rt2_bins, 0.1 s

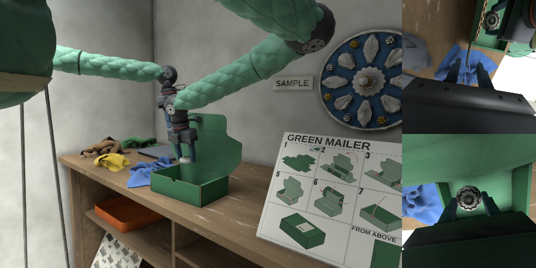R 706 -229 125, 23 -10 -97, -41 -91 0, 56. L 809 -141 240, -8 -15 -98, -90 45 0, 36. Base. Camera -293 -523 379, 96 23 -15, 23 -97 1

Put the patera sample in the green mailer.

0 130 130 126 128 128 128 144 128 128 128 128 128 128 171 128 128 128
